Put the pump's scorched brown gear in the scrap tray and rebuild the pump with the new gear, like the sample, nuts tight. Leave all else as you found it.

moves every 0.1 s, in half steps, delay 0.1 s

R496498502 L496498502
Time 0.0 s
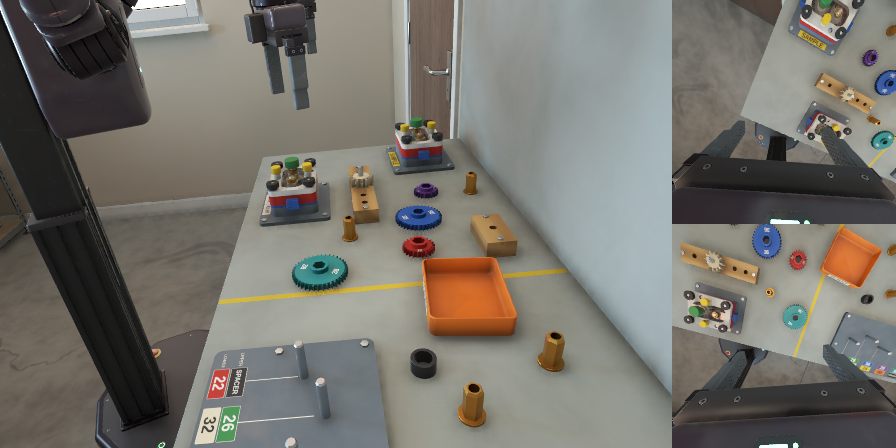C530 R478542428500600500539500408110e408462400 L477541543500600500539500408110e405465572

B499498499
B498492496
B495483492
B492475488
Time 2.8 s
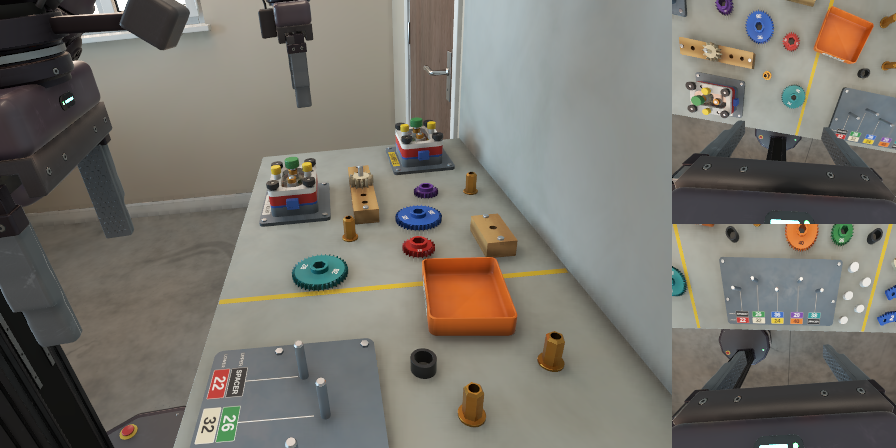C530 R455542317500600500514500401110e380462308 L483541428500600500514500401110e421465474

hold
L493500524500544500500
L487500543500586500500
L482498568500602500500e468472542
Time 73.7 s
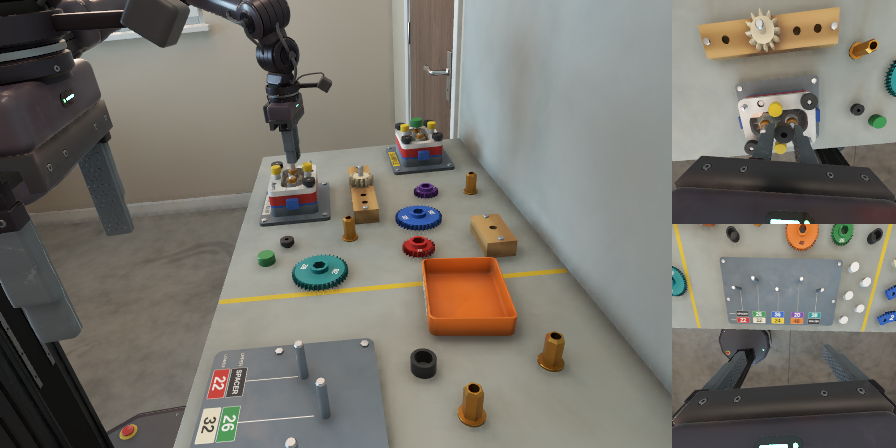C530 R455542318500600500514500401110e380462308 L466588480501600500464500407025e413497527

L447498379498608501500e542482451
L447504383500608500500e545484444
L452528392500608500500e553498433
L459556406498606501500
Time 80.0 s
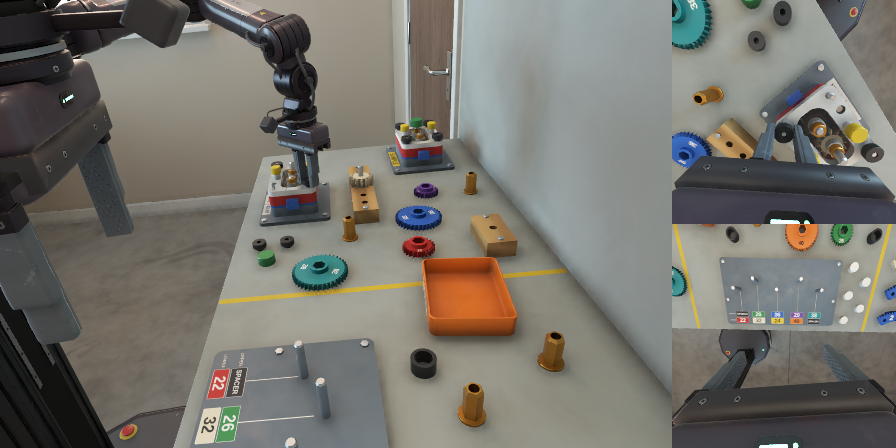C530 R455542317500600500514500401110e380462308 L477599476500600499414500551025e422504520

L498498501500384500500e503498496
L498498501500382500500
L498498501500382500500e503498496
L498498501500382500500e505496493
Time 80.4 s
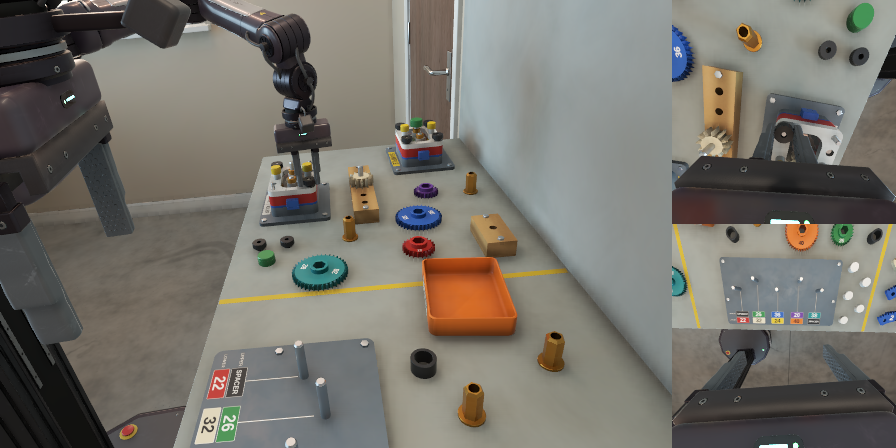C530 R455542317500600500514500401110e380462308 L477599476501600500411500455025e422504520

L498498501500382500500e503498496
L498498501500382500500e503498496
L498498501500382500500e504504495
L498498501500382500500e504502495
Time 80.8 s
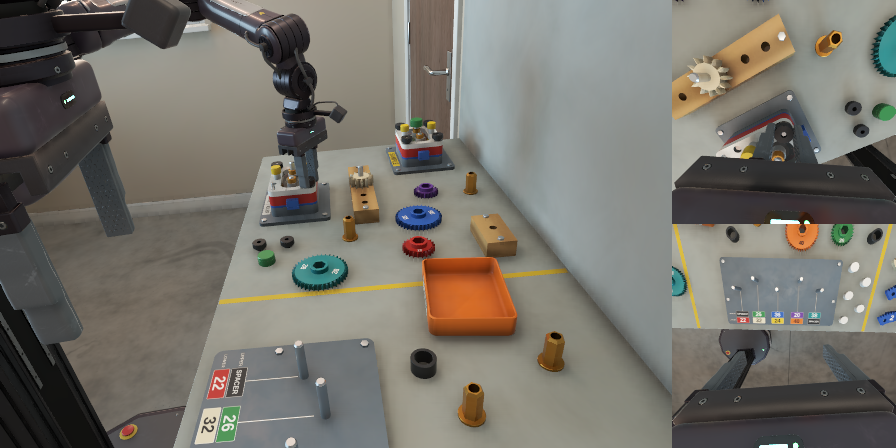C530 R455542318500600500514500401110e380462308 L477599476501600500469500405025e422504520

L498498501500392500510
L498498501500434500509
L498498501500476500500
hold
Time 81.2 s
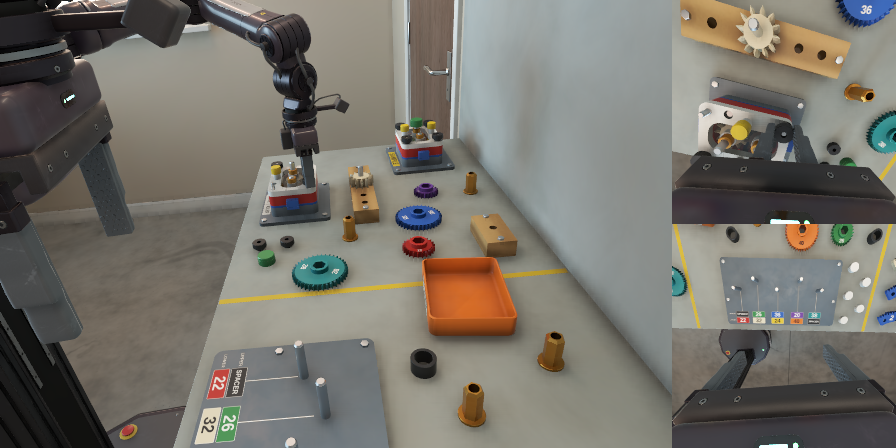C530 R455542318500600500514500401110e380462308 L477599476500600500521500402025e422506520

hold
L496500500
hold
L496500502
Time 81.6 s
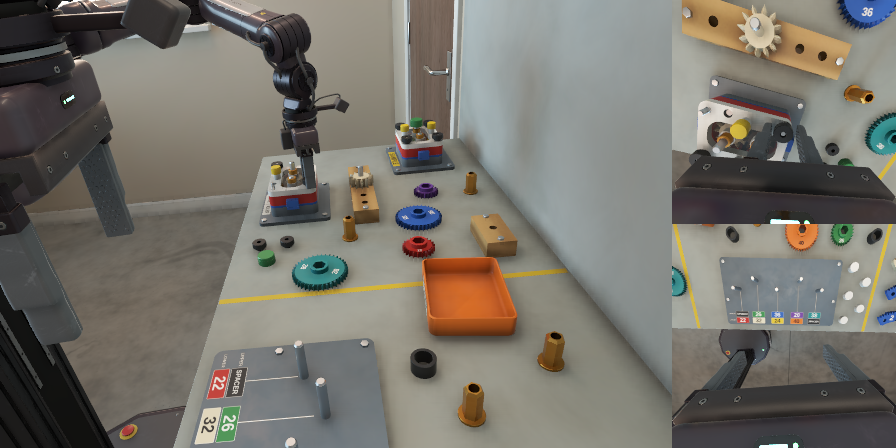C530 R455542317500600500514500401110e380462308 L477599476500600500521500402034e422506520

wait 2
L498498501500548500500e502484495
L498498501500598500500
L496498502500614500500
L496500502500616500500e503478489
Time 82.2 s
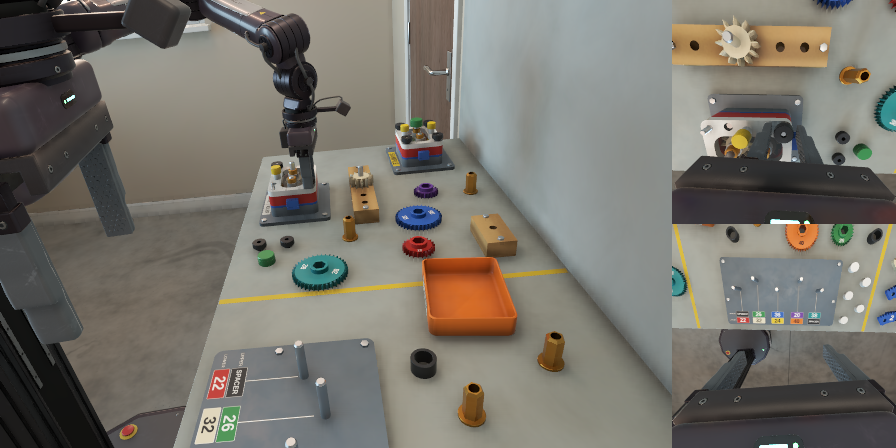C530 R455542317500600500514500401110e380462308 L477599476500600500474500403034e422502519

L498500501500616500500
L498500501500616500500
L496500502500616500500e502476487
L496498502499616498500e502488492
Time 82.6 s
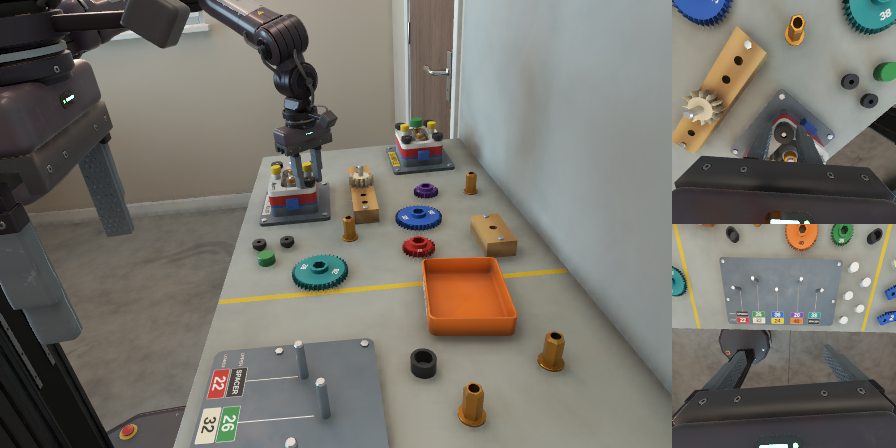C530 R455542317500600500514500401110e380462308 L477599476500600500409500459034e423497517

L496498502499616498500
L496500502500616500500e504504495
L498498501500616500500
L498500501500614500500e504502495
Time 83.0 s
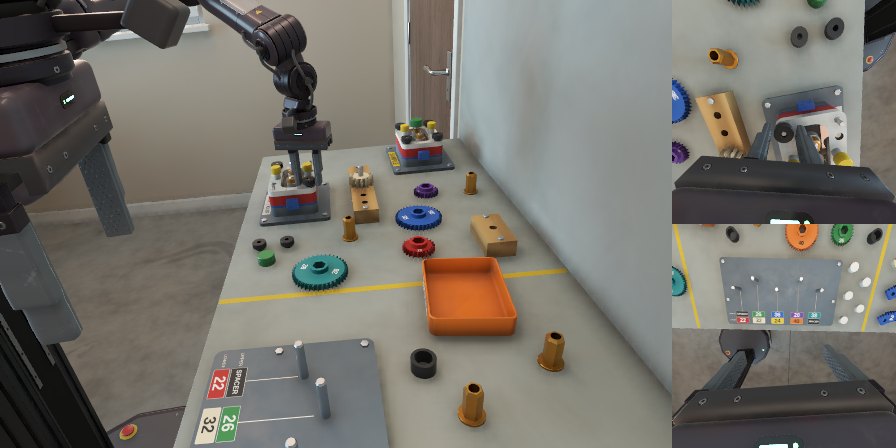C530 R455542317500600500514500401110e380462308 L477599476500600499411500545034e423496517

L498498501499616498500e504506498
L496500502499616498500e502504499
L497498504500616500500e503500496
L497498504502616499500e504500495
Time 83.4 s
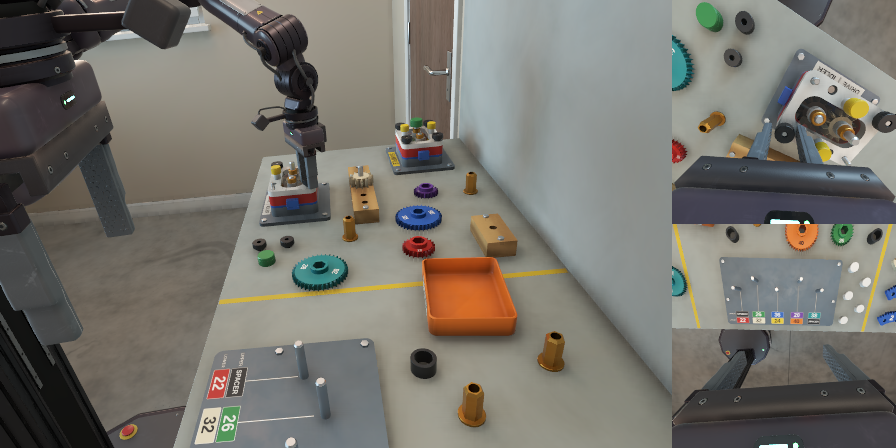C530 R455542317500600500514500401110e380462308 L477599476500600499478501598034e423496517

L496500502499616498500e504504498
L496500502500616500500
L498500501500616500500e504504495
L498498501500616500500
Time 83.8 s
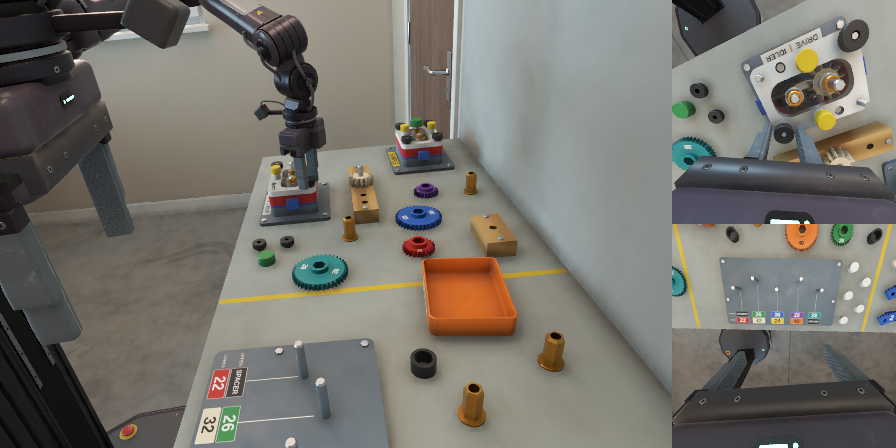C530 R455542317500600500514500401110e380462308 L477599477499600500562500578034e423496516

L496500502500616500500e502506499
L498498501499608498483
L496500502500566500500
L499498503500522500500
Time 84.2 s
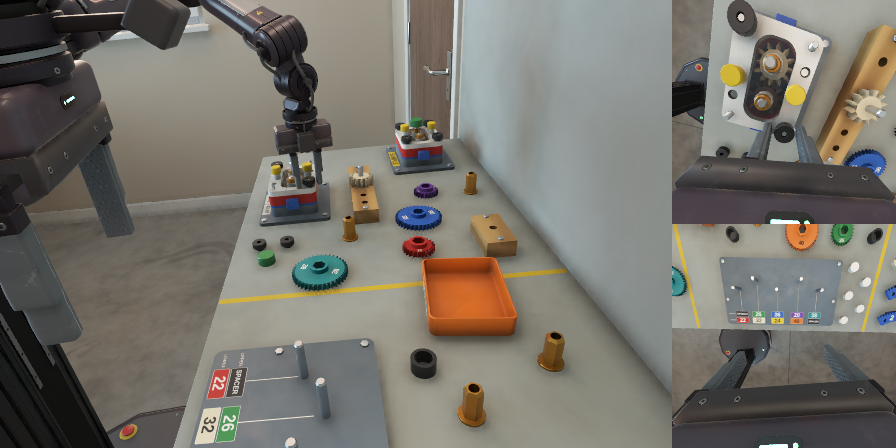C530 R455542317500600500514500401110e380462308 L477599476500600500600500509034e423495516

hold
hold
hold
L498498501500492500500
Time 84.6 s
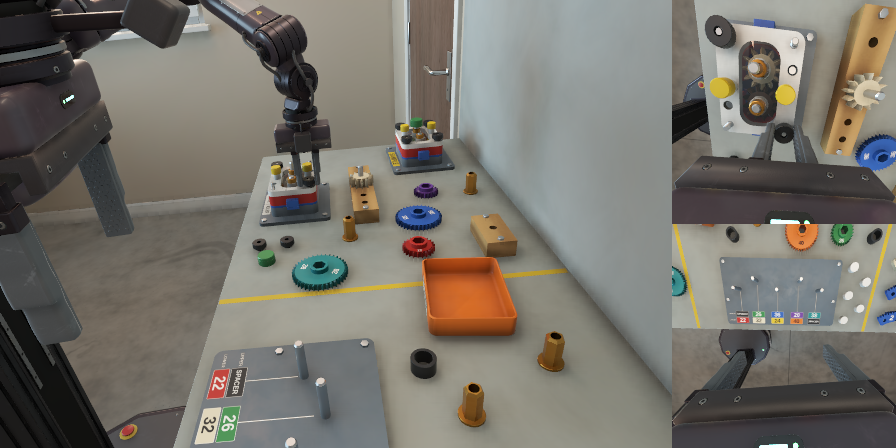C530 R455542317500600500514500401110e380462308 L477599477500600500600500505026e423495516

L498498501500450500500
L498498501500406500500
L498498501500386500500
L498498501500382500500
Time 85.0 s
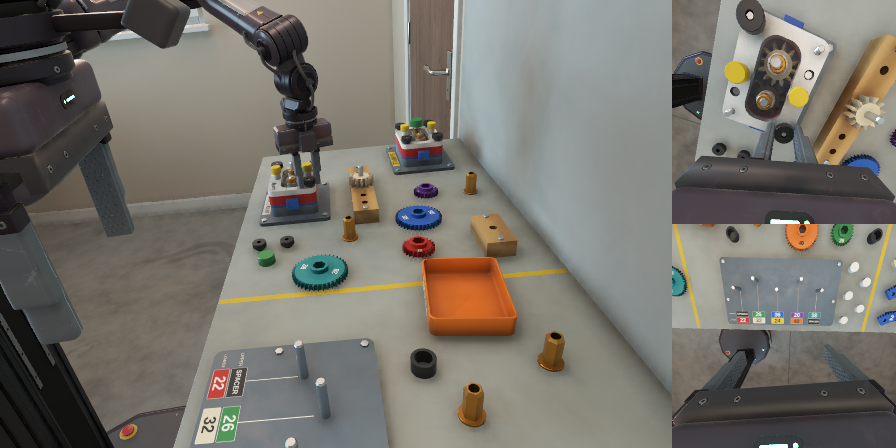C530 R455542317500600500514500401110e380462308 L477599477500600500586500551026e423500518

L498498501500382500500
L498498501500382500500e499518507
L498498501500382500500
L498498501500382500500e502504499
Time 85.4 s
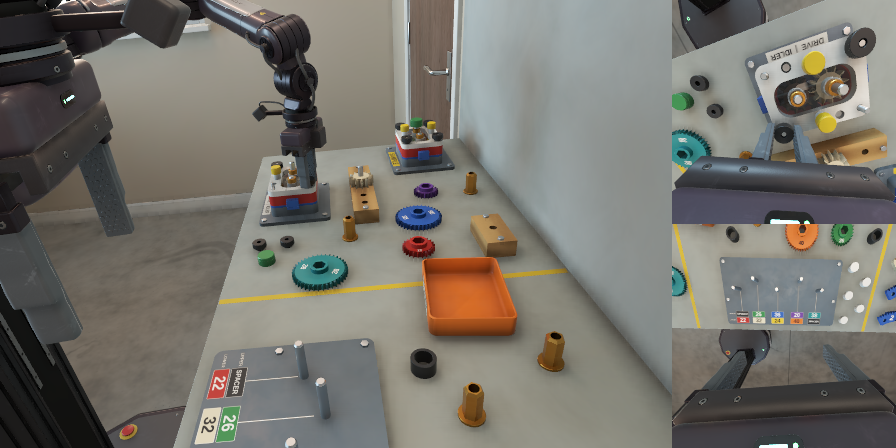C530 R455542317500600500514500401110e380462308 L477599476499600500514500599026e422504520

L498498501500382500500
L498498501500384500500e500498500
L498498501500384500500e500498500
L498498501500382500500e500498500
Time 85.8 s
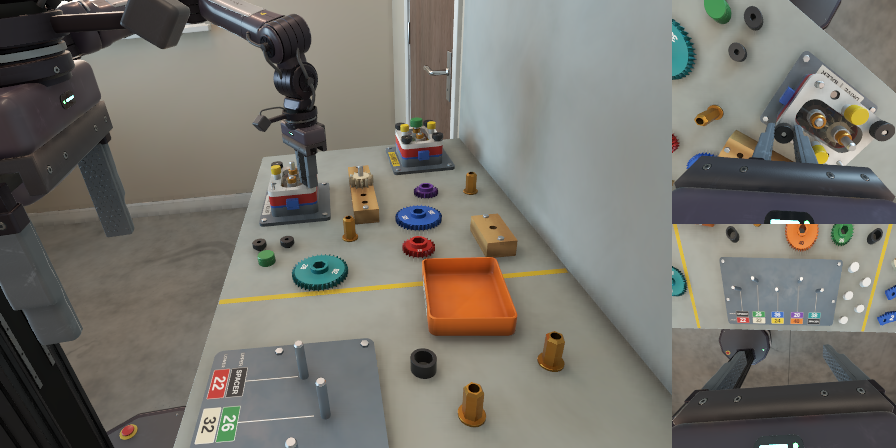C530 R455542317500600500514500401110e380462308 L477599476500600500431500573026e422504520

L498498501500382500500e500498500
L498498501500382500500e503498496
L498498501500382500500e500498500
L496498502500382500500e502504499
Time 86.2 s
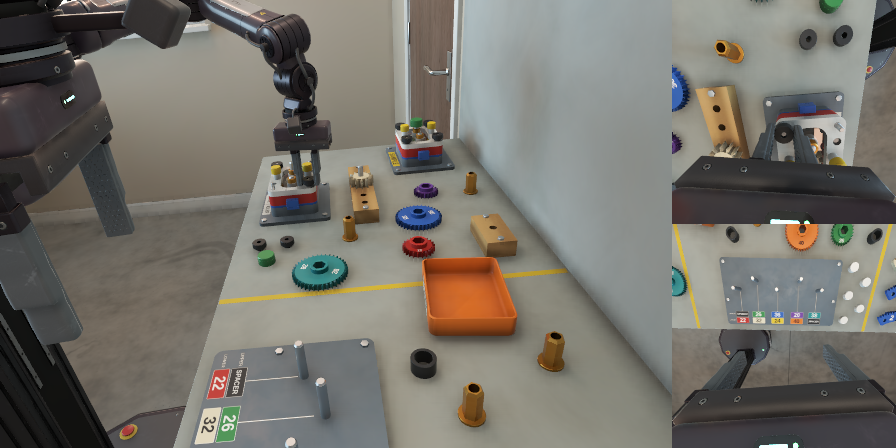C530 R455542317500600500514500401110e380462308 L477599476500600499402500480026e422504520

L497498504500382500500e502504499
L496498502500382500500e502504499
L496498502500384500500e503498496
L496498502500384500500
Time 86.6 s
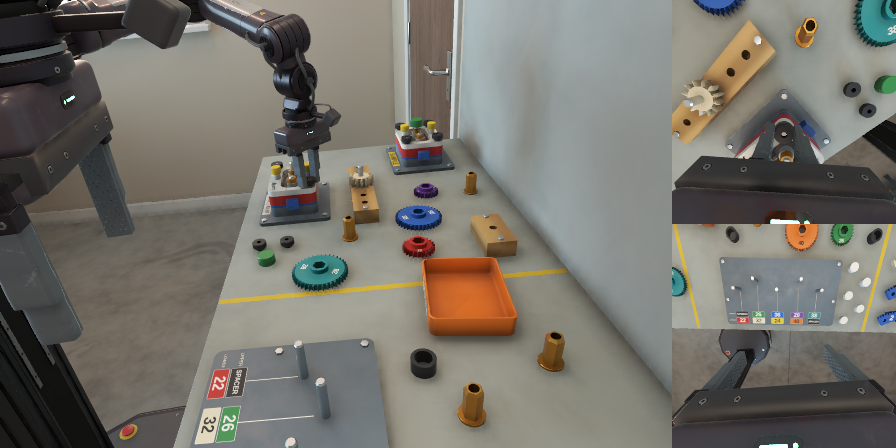C530 R455542317500600500514500401110e380462308 L477599476500600500445500417026e422504520

L496498502500382500500e503498496
L496498502500390500510e503494494
L496498502500432500508
L496498502500476500500
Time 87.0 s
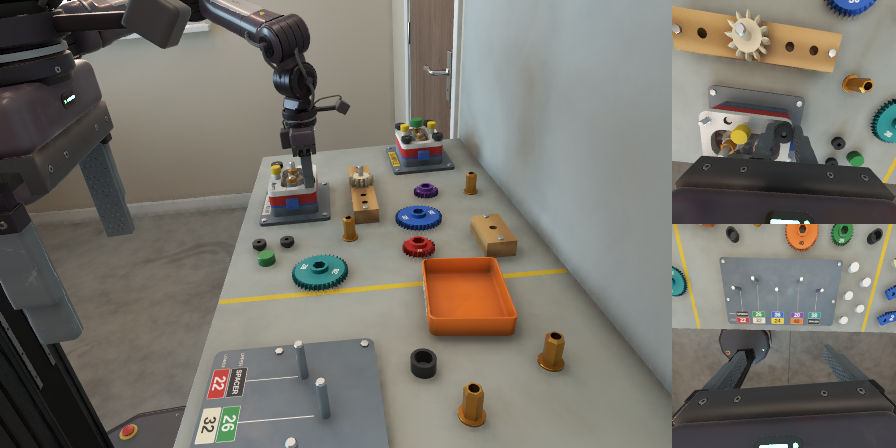C530 R455542317500600500514500401110e380463308 L477599476500600500523500403026e422504520

hold
hold
hold
hold
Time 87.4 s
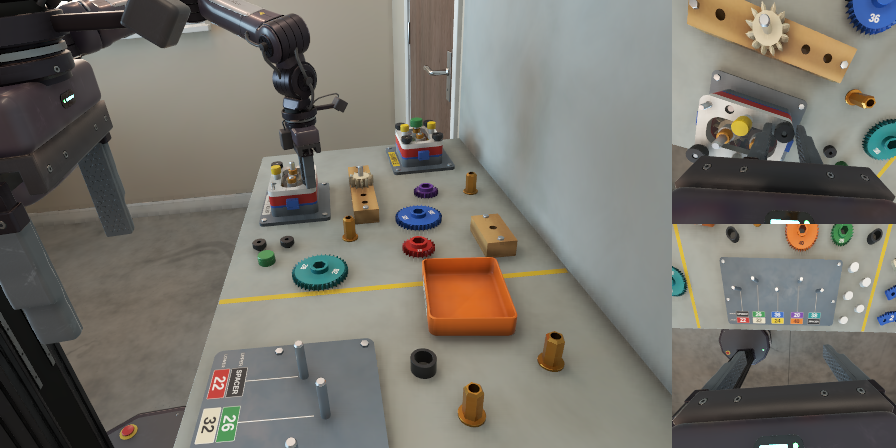C530 R455542317500600500514500401110e380462308 L476599477500600500528500404034e422505520

hold
L498500501500550500500
L498500501500600500500e504482491
L498498501500616500500
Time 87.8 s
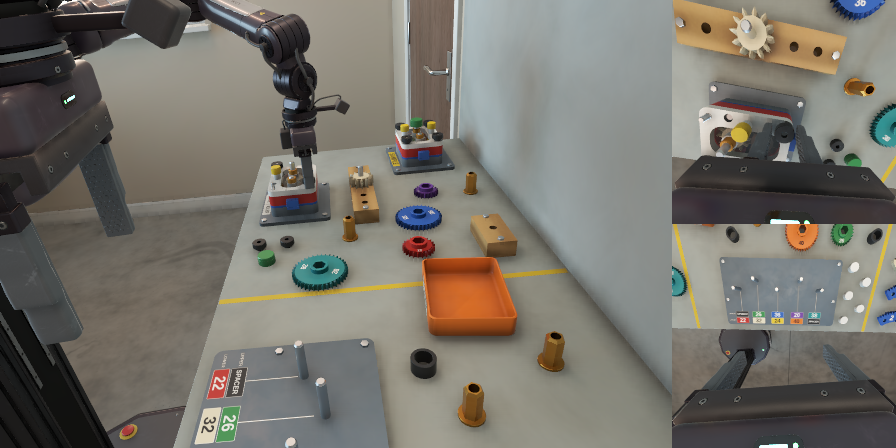C530 R455542317500600500514500401110e380462308 L477599476500600500490500400034e422503520

L496498502500616500500e503478489
L496500500500616500500
L498498501499618498500e503474485
L498498501500618500500
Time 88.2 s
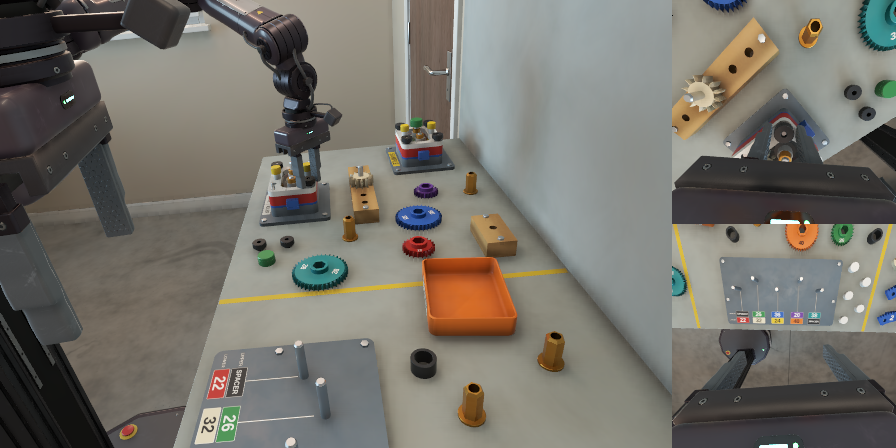C530 R455542317500600500514500401110e380462308 L477599477500600500411500455034e422497518

L498498501500618500500e503494494
L498500501500618500500
L497500504499616498500e502502499
L496498502499618498500e501508502
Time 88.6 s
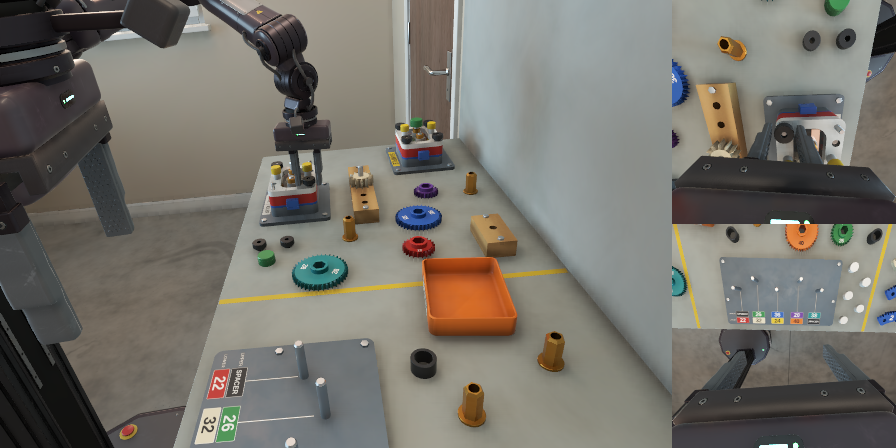C530 R455542317500600500514500401110e380462308 L477599476500600499405500531034e423496517

L496500502500618500500
L496500502500616500500e504506498
L498498501499616498500
L496498502500618500500e502502499
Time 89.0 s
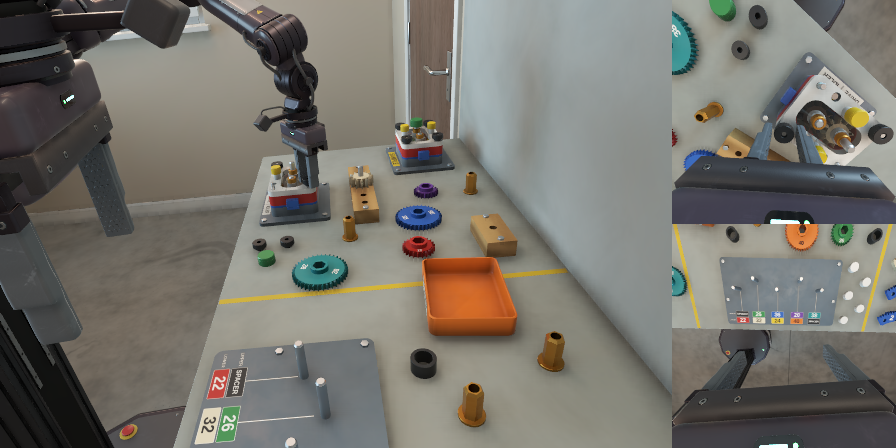C530 R455542317500600500514500401110e380462308 L477599477500600499476500597034e423496517

L498498501502618499500
L498500501500618500500e504506498
L498498501500618500500
L497500504500618500500e503500496
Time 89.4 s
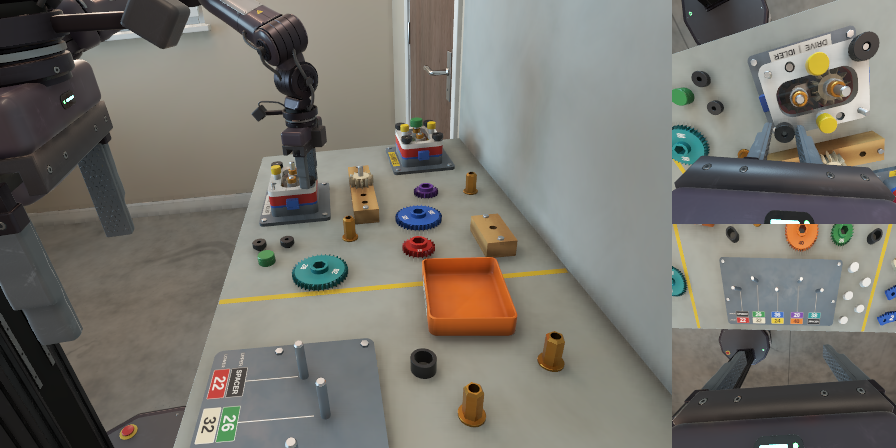C530 R455542317500600500514500401110e380462308 L477599476499600500552500585034e423496516

L498498501499616498500e502504499
L496500502500616500500e502502499
L496498502500610500484
L498498501500568500500e503500496
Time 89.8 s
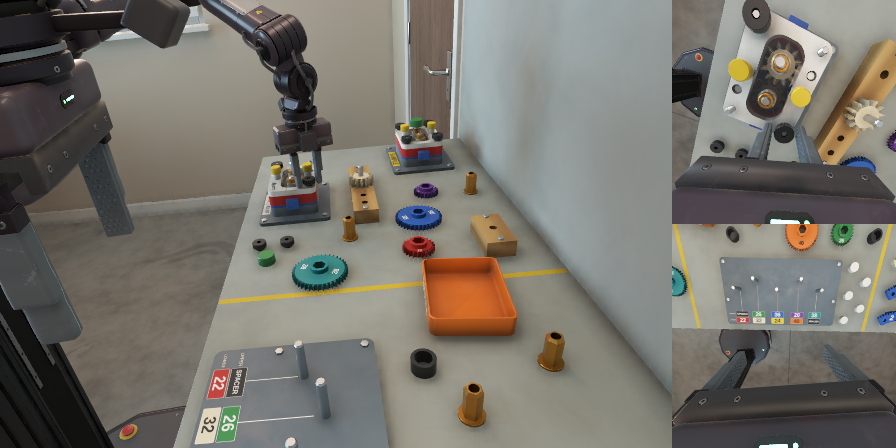C530 R455542317500600500514500401110e380462308 L476599477500600501599500515034e423495516

hold
L499500503500504500500
hold
hold
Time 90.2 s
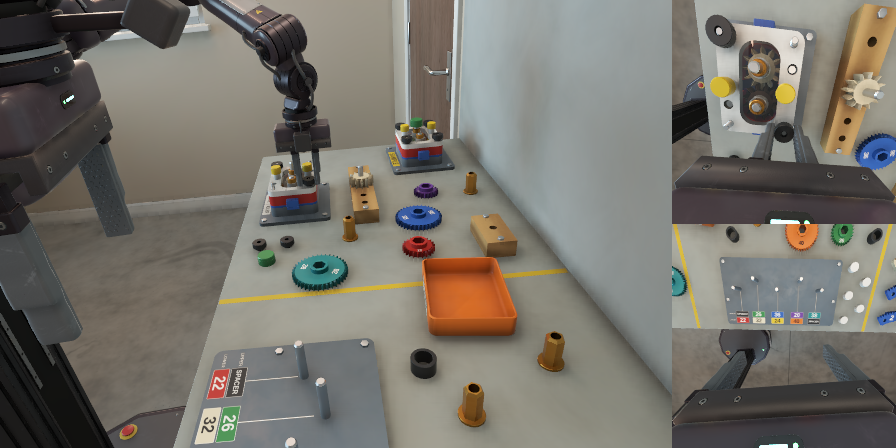C530 R455542317500600500514500401110e380462308 L477599476500600501600500504026e423496516

L497500504500490500500
L497500504500448500500
L497500504500406500500
L496500502500386500500
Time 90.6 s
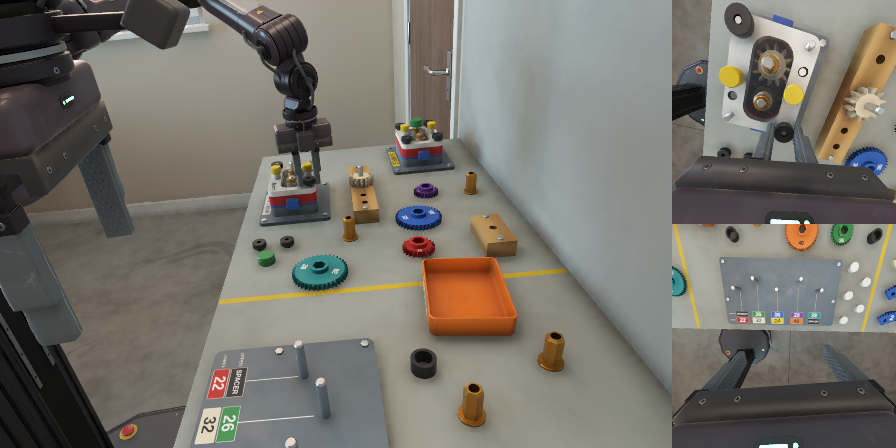C530 R455542317500600500514500401110e380462308 L477599476500600500591500541026e423498518

L496500502500382500500
L496500502500382500500e499518507
L496500502500384500500
L496500502500384500500e500514504
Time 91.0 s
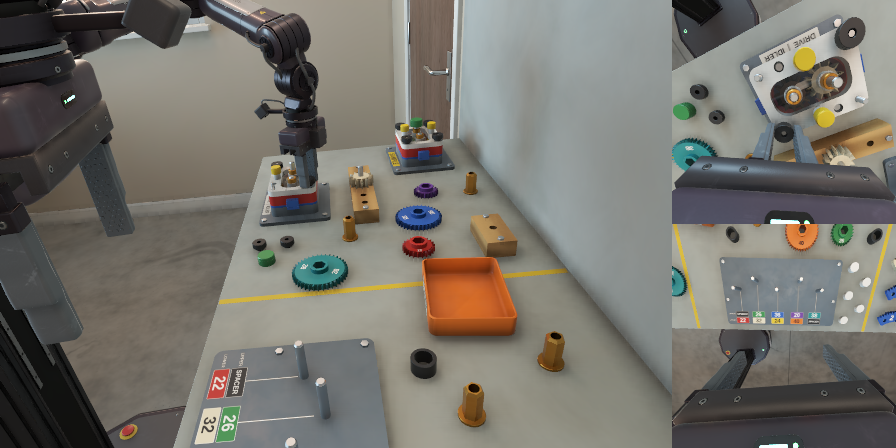C530 R455542317500600500514500401110e380462308 L477599476499600500525500597026e423503520

L496500502500382500500e502504499
L496500502500382500500e500500500
L496500502500382500500e500500500
L496500502500382500500
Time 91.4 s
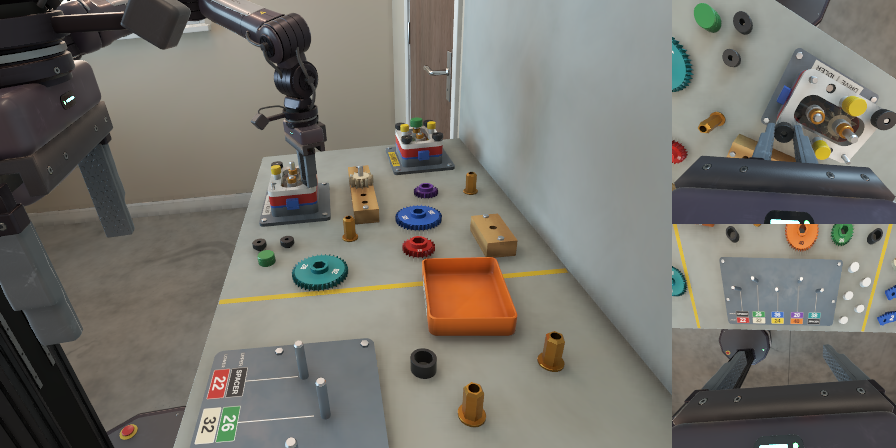C530 R455542317500600500514500401110e380462308 L477599477500600500431500572026e422504520

L496500502500384500500e500498500
L496500502500382500500
L498500501500382500500e503498496
L498500501500382500500
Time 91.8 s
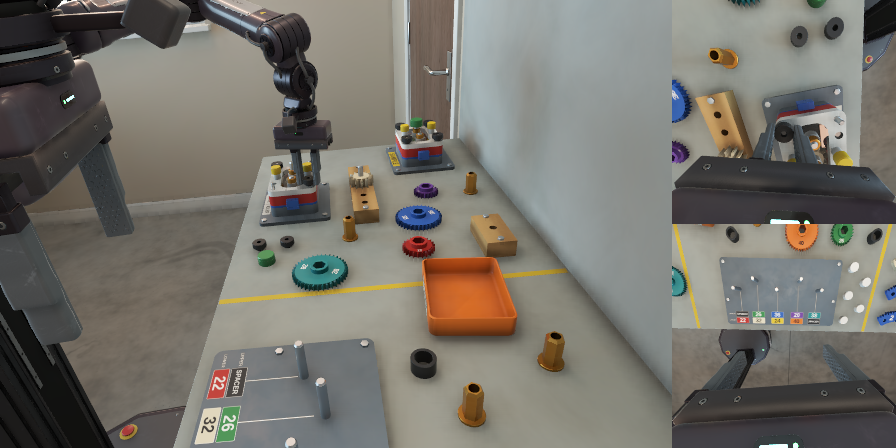C530 R455542317500600500514500401110e380462308 L477599477500600499400500502026e422504520

L498500501500384500500e504502495
L498500501500382500500e503498496
L498500501500382500500e503496496
L498500501500382500500e503498496
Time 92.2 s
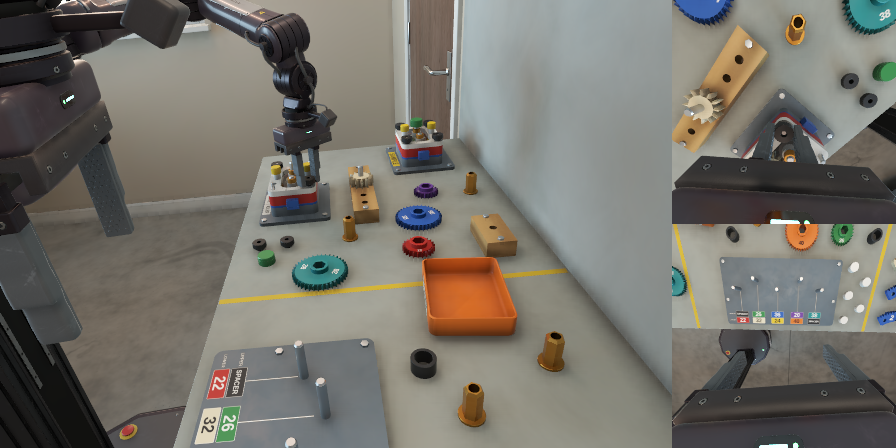C530 R455542317500600500514500401110e380462308 L477599477500600500436500423026e422504520

L498500501500382500500e504504495
L498500501500382500500e504504495
L498500501500392500510
L499500503500432500508
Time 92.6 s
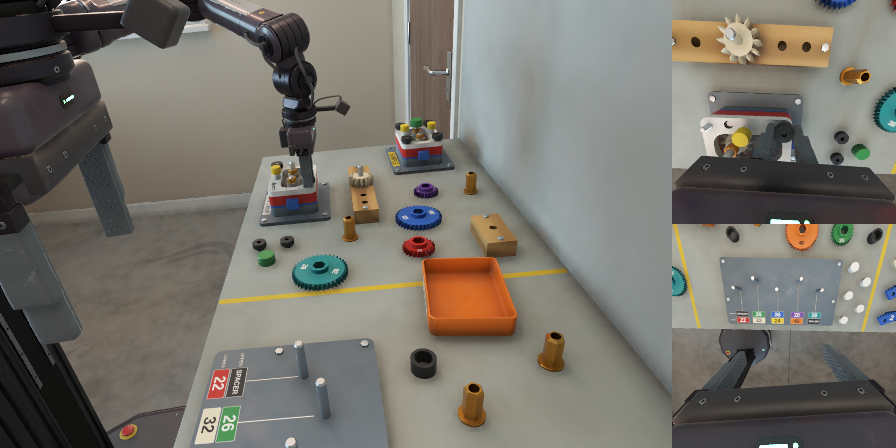C530 R455542317500600500514500401110e380462308 L477598476500600500523500403026e422505521

hold
hold
hold
L498498501500500500500
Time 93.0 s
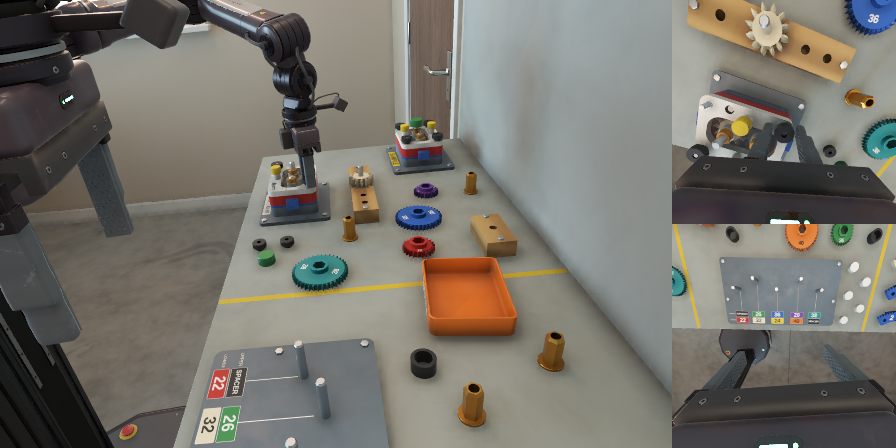C530 R455542317500600500514500401110e380462308 L477599477500600500528500404034e422506521

hold
hold
hold
L498500501500550500500e504484491
